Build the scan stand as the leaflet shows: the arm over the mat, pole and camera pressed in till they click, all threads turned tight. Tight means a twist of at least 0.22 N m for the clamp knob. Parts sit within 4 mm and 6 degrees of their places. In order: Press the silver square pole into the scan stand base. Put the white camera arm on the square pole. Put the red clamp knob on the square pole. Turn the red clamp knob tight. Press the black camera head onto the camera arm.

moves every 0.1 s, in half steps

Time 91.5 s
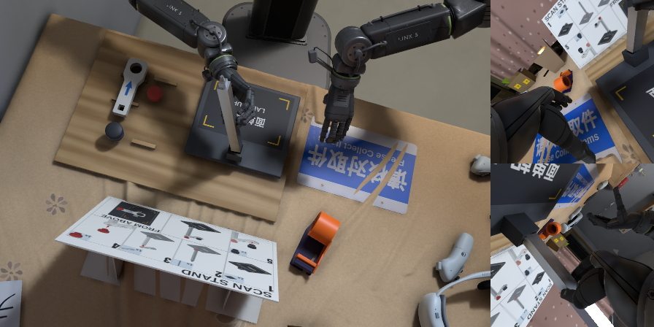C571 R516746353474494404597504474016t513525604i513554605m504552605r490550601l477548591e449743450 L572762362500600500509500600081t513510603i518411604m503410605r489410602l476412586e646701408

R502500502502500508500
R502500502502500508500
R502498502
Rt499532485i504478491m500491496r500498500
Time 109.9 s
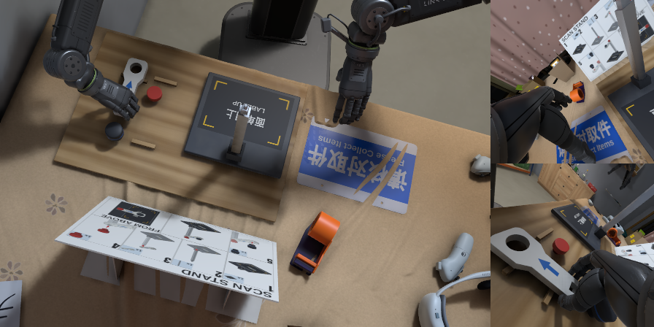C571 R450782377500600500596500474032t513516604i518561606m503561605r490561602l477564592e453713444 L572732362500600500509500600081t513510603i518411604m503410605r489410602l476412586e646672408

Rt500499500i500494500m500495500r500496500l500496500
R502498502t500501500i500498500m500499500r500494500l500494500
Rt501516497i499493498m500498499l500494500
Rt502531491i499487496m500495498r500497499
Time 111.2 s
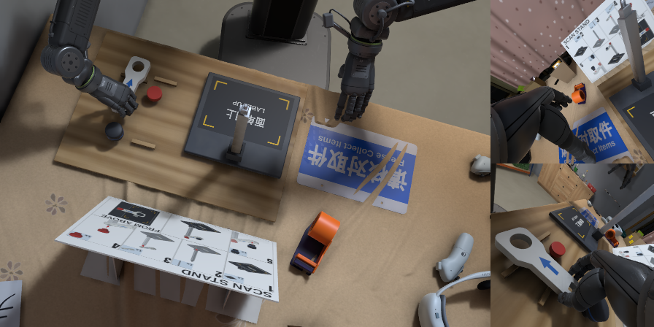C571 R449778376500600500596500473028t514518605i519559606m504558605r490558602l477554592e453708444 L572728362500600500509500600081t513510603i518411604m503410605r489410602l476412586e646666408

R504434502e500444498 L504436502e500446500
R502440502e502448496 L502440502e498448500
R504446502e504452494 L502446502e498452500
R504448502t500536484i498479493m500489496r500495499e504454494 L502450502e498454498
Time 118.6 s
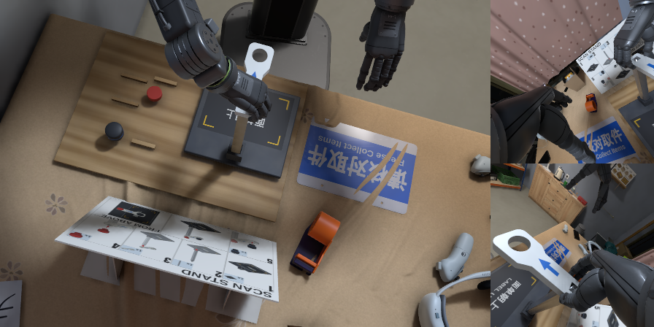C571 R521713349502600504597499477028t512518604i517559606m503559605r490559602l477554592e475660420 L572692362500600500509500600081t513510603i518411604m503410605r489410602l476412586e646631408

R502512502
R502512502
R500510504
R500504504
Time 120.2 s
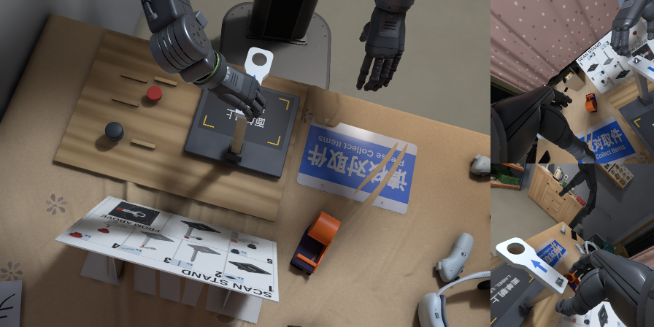C571 R514703346502600503597499476055t512506605i517573606m503573606r489574602l477572592e475656420 L572692362500600500509500600081t513510603i518411604m503410605r489410602l476412586e646631408

R400468495498508502500t500496500r500503500
R394500515498508502500l500503499
R400530535498506502500
R409552549498504502500e441518547
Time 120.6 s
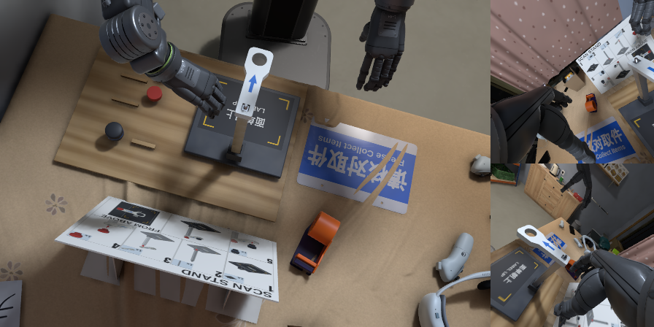C571 R495704348502600502596499472059t512503605i517574606m503575606r489575602l477576591e469657424 L572692362500600500509500600081t513510603i518411604m503410605r489410602l476412586e646631408

R425568557498504502500
R435578563t500501500
R445584565500504502500
R451588565
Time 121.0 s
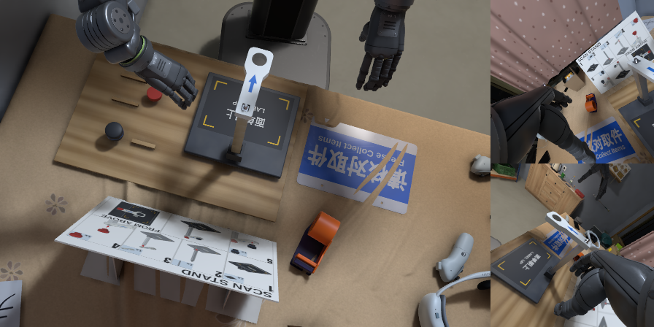C571 R483718359501600501595500469058t512504605i517574606m503575606r489575602l477576591e458661435 L572692362500600500509500600081t513510603i518411604m503410605r489410602l476412586e646631408

R455592565500504500500
R459594567498504500500
R465598566e475532544
R469600566e484530536
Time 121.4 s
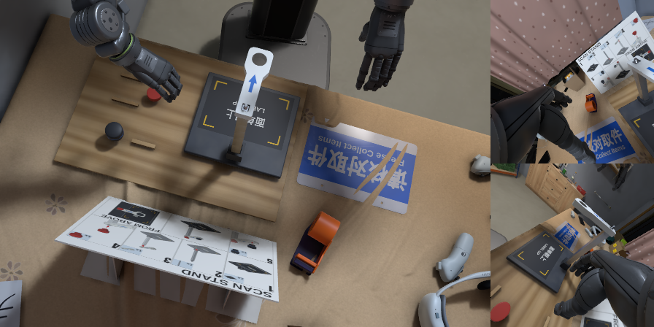C571 R475736370501600500595499467058t512504605i517574606m503575606r489575602l477576591e451668444 L572692362500600500509500600081t513510603i518411604m503410605r489410602l476412586e646631408

R471602562500502502500
R475604560
R477604556500502500500
R481600550498502500500
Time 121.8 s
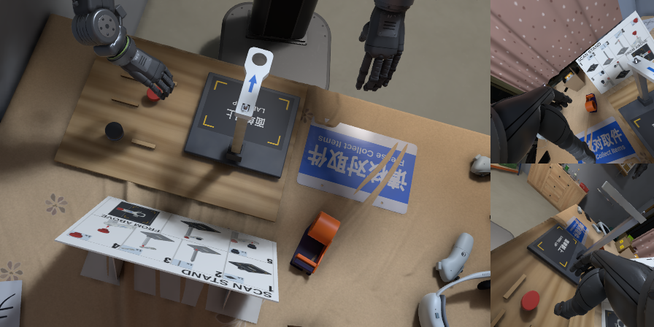C571 R471753379500600500594500467058t512504605i517574606m503575606r489575602l477576591e450675450 L572692362500600500509500600081t513510603i518411604m503410605r489410602l476412586e646631408

R485590542
R492578532
R496560522
R500542512e514522488
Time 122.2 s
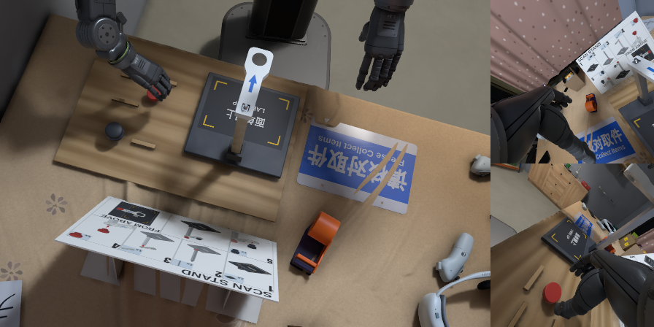C571 R469768385501600499594499466058t512504605i517574606m503575606r489575602l477576591e452682451 L572692362500600500509500600081t513510603i518411604m503410605r489410602l476412586e646631408

R502524506
R502510502
R502504502
hold
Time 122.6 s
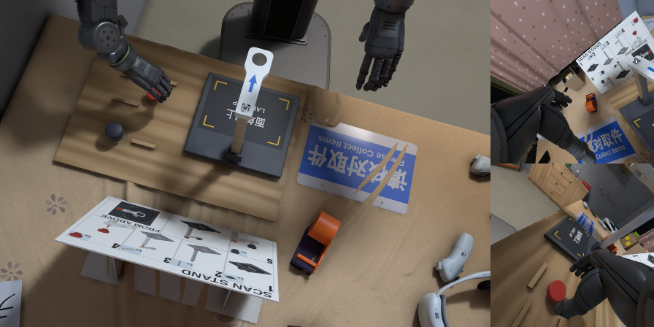C571 R468772386500600499594500466058t512504605i517574606m503575606r489575602l477576591e453684450 L572692362500600500509500600081t513510603i518411604m503410605r489410602l476412586e646631408

R502498502
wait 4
R504496500
hold
hold
hold
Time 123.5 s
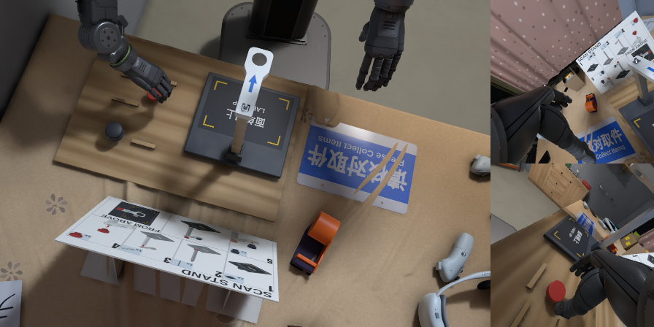C571 R469771385500600499594500466058t512504605i517574606m503575606r489575602l477576591e453684450 L572692362500600500509500600081t513510603i518411604m503410605r489410602l476412586e646631408

R502506502
R502514502
R502528502502502500500
R502538502
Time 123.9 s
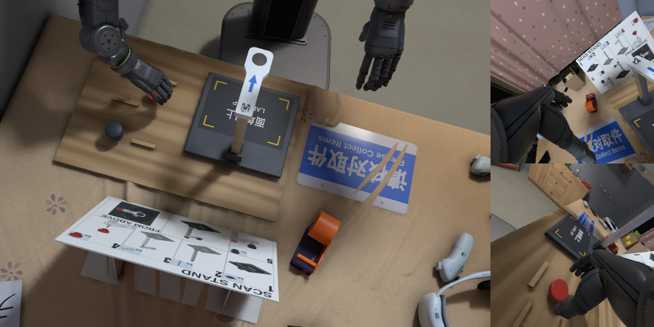C571 R469775385500600500594500466058t512504605i517574606m503575606r489575602l477576591e454686449 L572692362500600500509500600081t513510603i518411604m503410605r489410602l476412586e646631408

R504538502
R502530502
R502520502
R502510502
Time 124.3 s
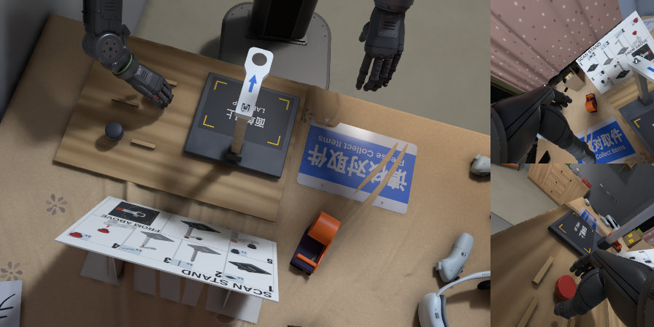C571 R469780385501600501594500465058t512504605i517574606m503575606r489575602l477576591e458691447 L572692362500600500509500600081t513510603i518411604m503410605r489410602l476412586e646631408

R502504502
hold
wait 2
Rt500504500i500498500m501495500r500495500l500493501
R502500500
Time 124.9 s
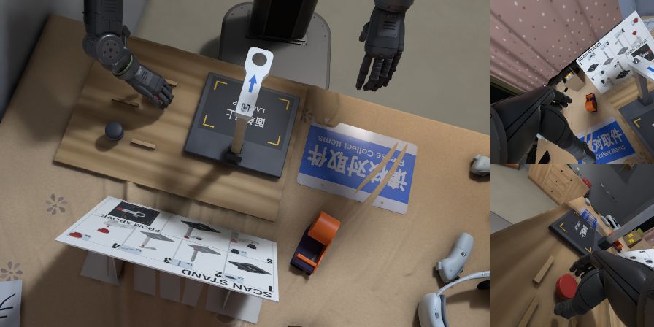C571 R469781385500600500594500465056t512505605i517574606m503574606r489574602l477574592e459691447 L572692362500600500509500600081t513510603i518411604m503410605r489410602l476412586e646631408

Rt500504500i500498500m500495500r500495500
Rt500504500i500497500m500495500r500495500l500496500
Rt500504500m500495500r500495500
R502498502t500504500i500497500m500494500r500495500l500497500
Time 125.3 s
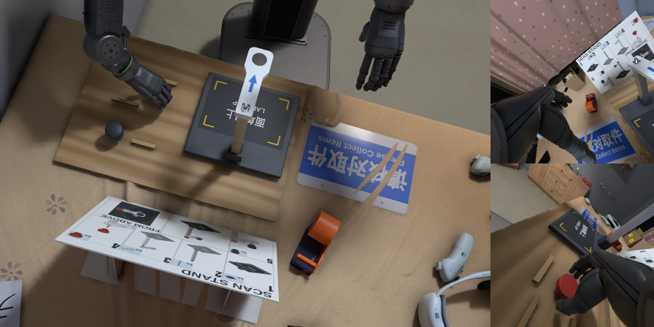C571 R469781385500600500594500465047t512509605i517571606m503568606r489567602l477568592e459691447 L572692362500600500509500600081t513510603i518411604m503410605r489410602l476412586e646631408

Rt500504500i500497500m500494500r500495500l500497500
Rt500504500i500496500m500494500r500495500l500497500
Rt500504500i500496500m500494500r500495500l500497500
Rt500504500i500495500m500494500r500495500l500497500
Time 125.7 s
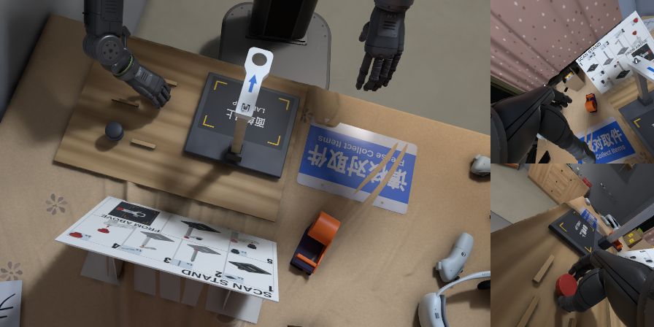C571 R469781385500600500594500465037t513514605i517566606m503560606r489560602l477564592e459692447 L572692362500600500509500600081t513510603i518411604m503410605r489410602l476412586e646631408

Rt500500499i500494500m500499500r500495500l500496500
Ri500493500m500500499r500495500
Ri500493500r500495500l500496500
Rt500505500i500496499m500497499r500497500l500494500
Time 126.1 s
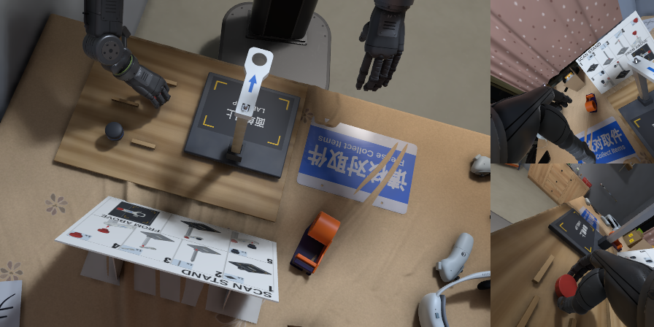C571 R469781385500600500594500465034t513513604i517560606m503559606r489555602l477560592e459691447 L572692362500600500509500600081t513510603i518411604m503410605r489410602l476412586e646631408

Rt501515498i500494498m500495499
Rt502524495i500490497m500493498
Rt502526494i500487497m500493498
Rt501516497i500490498m500494498
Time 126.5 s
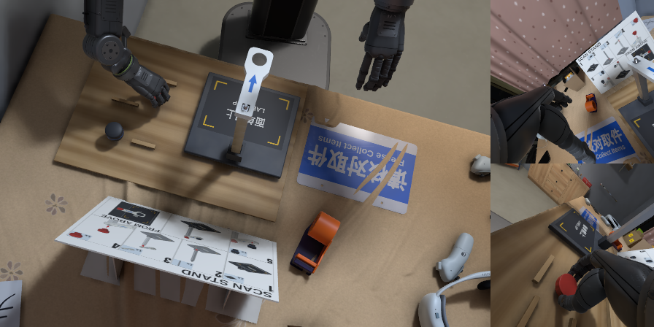C571 R469781385500600500594500465030t513516604i518560606m503558605r489553602l477554592e459692447 L572692362500600500509500600081t513510603i518411604m503410605r489410602l476412586e646631408

R502486502
R504470502i499489497m501494498
R510444496500502500500
R520422490500506500500e464446512
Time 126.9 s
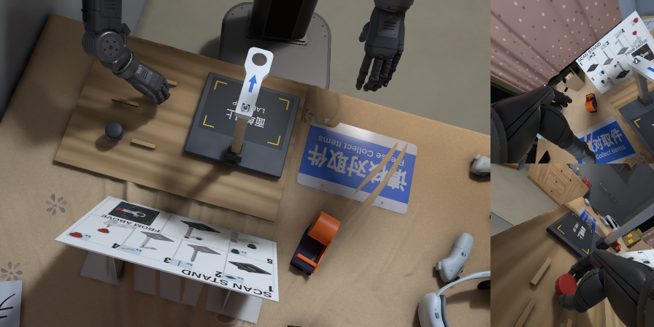C571 R469777385500600500594500465031t513516604i518560605m503558605r489553602l477554592e456688448 L572692362500600500509500600081t513510603i518411604m503410605r489410602l476412586e646631408

R534406478500514500500t501517496e466436510
R546396471500520500500t501520495i500488497m500493498e470434508
R554392465500524500500t502522494i500486496e478438504
R557392461500526498500t502523493m500492497e484442500
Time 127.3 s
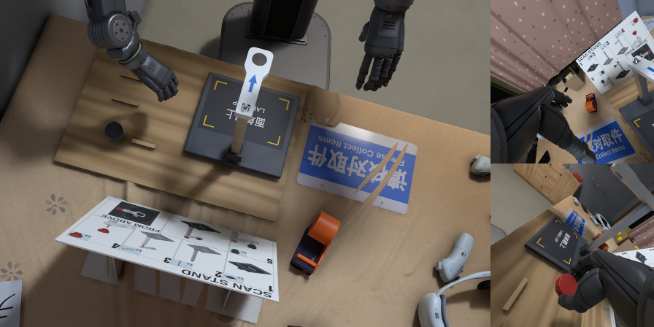C571 R476759380499600500589501455030t513516604i518560605m503558605r489553602l477554592e450676450 L572692362500600500509500600081t513510603i518411604m503410605r489410602l476412586e646631408

R559390459500528498500t502523494i499486496e490444494
R559390459500526498500t502522494m501492497e496446486
R561390459500524500500
R561390459500524500500
